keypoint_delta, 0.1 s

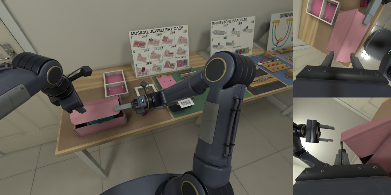R -127 454 350, -95 -1 -31, -17 85 50, 2. L -256 384 320, -8 93 35, 57 33 -76, 54. Base. Camera 1418, 0 74 68, 100 0 0

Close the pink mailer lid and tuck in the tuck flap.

R500504502499506501500496499 L526508517488502478511507494 B500500500
